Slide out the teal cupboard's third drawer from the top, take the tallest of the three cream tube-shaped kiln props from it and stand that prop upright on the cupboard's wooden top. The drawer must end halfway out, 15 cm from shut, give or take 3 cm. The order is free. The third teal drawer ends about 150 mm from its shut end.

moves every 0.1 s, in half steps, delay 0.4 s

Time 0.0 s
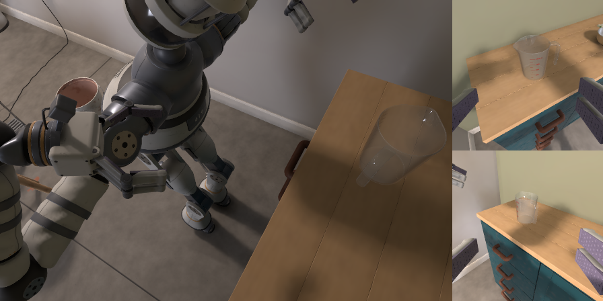C559 R466592309595529515517495402120e396632267 L545594385548550428415505447120e530605480

hold
R502508499 L502508499
R505522496501500502500e501518497 L505526496501500502500e504518499
R507542495501500504500e503536497 L507546495501500504500e508536497
R506556498e507550495 L506558498e508550497
R500550500e507550495 L500550500500500500500e506550498
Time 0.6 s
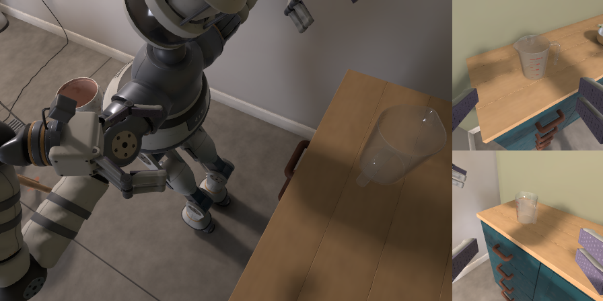C559 R466592309595529515517495402120e396632267 L545594385548550428415505447120e530605480

R498546501e507548495 L498548501e511552494
R498540501e503540497 L498540501e514548491
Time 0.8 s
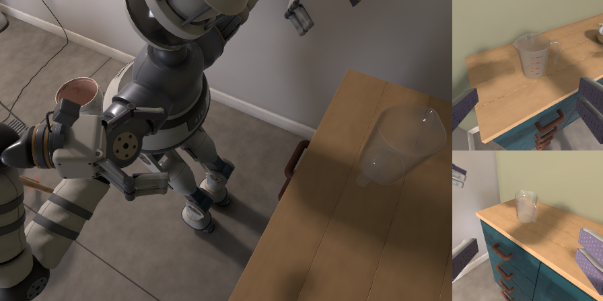C559 R467595308594530515517495402120e396633267 L545597385548551428415505447120e530606480

R499536503e503538497 L498534501e512544492
R499538503e501540497 L496536501499500498500e510544492
